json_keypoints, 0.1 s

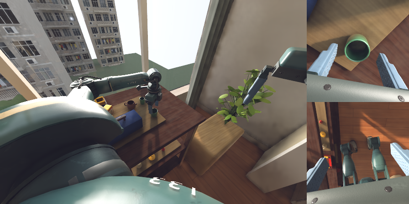R 414 -39 333, 0 0 -100, 0 -100 0, 110. L 434 373 72, 0 0 -100, 96 27 0, 70. Base. Head 43 39. Camera 92 58 494, 57 53 -63, 68 -73 0
{"right": {"points": [414.5, -38.6, 452.6, 414.5, 26.4, 332.6, 414.5, -103.6, 332.5]}, "left": {"points": [433.4, 373.2, 191.6, 477.4, 385.6, 71.8, 390.6, 361.4, 71.4]}, "base": [0.0, 0.0, 0.000], "head": [0.750, 0.680]}

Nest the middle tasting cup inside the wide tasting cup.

{"right": {"points": [414.6, -38.6, 452.5, 414.6, 26.4, 332.6, 414.6, -103.6, 332.5]}, "left": {"points": [433.3, 371.7, 175.3, 477.0, 384.0, 55.5, 390.2, 359.8, 55.2]}, "base": [0.0, -0.1, 0.000]}
